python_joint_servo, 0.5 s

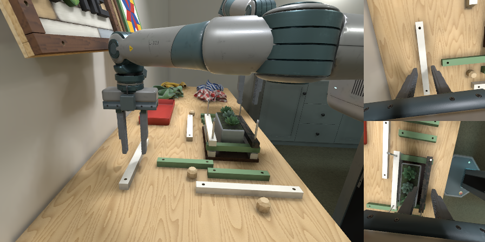R joints 112 19 -99 121 -73 79 9, 442 -18 957, 0 -1 -100, -100 1 0, 40. L joints 91 17 -94 54 93 -87 -51, 782 158 854, -1 0 -100, -100 -3 1, 40. Torso joints 610. Base. Camera 644 652 1127, 2 -94 -35, -100 -3 3
right.servo_j([1.956, 0.334, -1.725, 2.119, -1.272, 1.372, 0.165])
right.gripper.move(0.040)
left.servo_j([1.590, 0.295, -1.648, 0.942, 1.628, -1.524, -0.895])
left.gripper.move(0.040)
torso.move(0.610)
base.move(0.000, 0.000, 0.000)

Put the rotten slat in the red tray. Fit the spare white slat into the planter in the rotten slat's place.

right.servo_j([1.947, 0.306, -1.724, 2.117, -1.280, 1.358, 0.193])
left.servo_j([1.587, 0.297, -1.644, 0.942, 1.624, -1.518, -0.943])
